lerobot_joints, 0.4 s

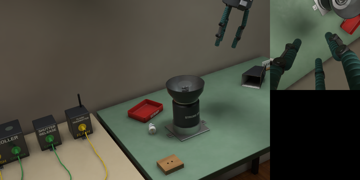R joints -20 20 8 118 3 54 -35, 541 115 1113, 17 21 -96, -19 96 18, 59. Torso joints 847. Camera -377 885 1538, 82 -35 -45, -44 -89 -10
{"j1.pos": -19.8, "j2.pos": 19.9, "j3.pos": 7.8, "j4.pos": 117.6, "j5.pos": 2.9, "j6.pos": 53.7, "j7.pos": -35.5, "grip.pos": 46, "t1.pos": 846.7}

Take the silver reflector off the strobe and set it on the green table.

{"j1.pos": -26.5, "j2.pos": 28.2, "j3.pos": 15.2, "j4.pos": 126.0, "j5.pos": 41.2, "j6.pos": 39.6, "j7.pos": -15.2, "grip.pos": 23, "t1.pos": 846.7}
